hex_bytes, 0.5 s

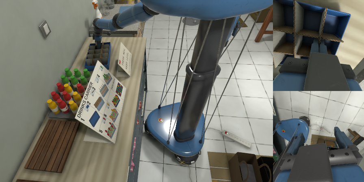R 685 857 1272, 0 100 0, 97 0 25, 94. L -397 905 1295, -20 98 -1, -3 0 100, 7. Base. Camera 1761, -5 76 65, 100 7 0

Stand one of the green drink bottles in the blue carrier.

800800800800800800000800800800800800800C54800800800
